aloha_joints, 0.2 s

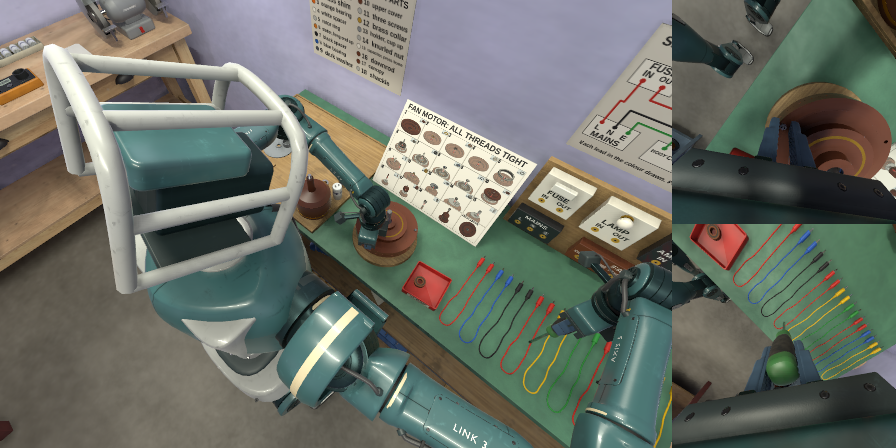R joints 118 83 -111 92 -86 97 -54, 401 -508 272, 0 0 -100, 89 -46 0, 29. L joints 86 6 -109 97 -96 71 -150, 365 -43 91, 0 0 -100, 89 46 0, 15. Torso joints 448. Base. Camera -10 -288 928, 36 37 -85, 67 -74 -3
[1.510, 0.101, -1.902, 1.692, -1.676, 1.245, -2.618, 0.14, 2.055, 1.444, -1.931, 1.606, -1.506, 1.691, -0.943, 0.26, 0.448, 0.000, 0.000, 0.000]

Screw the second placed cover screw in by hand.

[1.509, 0.098, -1.902, 1.689, -1.674, 1.244, -2.217, 0.21, 2.055, 1.445, -1.931, 1.607, -1.506, 1.691, -0.942, 0.00, 0.448, 0.000, 0.000, 0.000]
